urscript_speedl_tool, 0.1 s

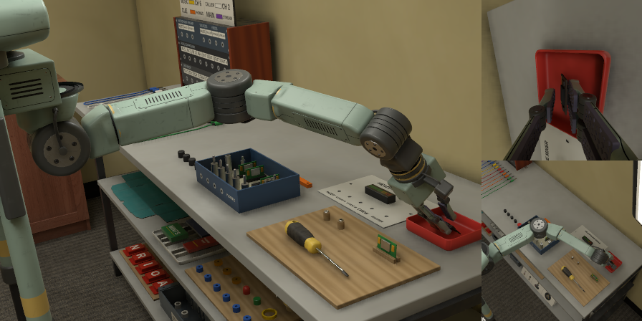R 348 540 1076, 51 82 26, -73 57 -37, 18. Base. Camera 576, -3 34 94, 100 8 0

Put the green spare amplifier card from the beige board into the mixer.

speedl(in_tool([-0.001, 0.001, -0.043, 0.00, 0.00, 0.00]), a=5)
rq_move(216)
set_base([0.000, 0.000, 0.00])
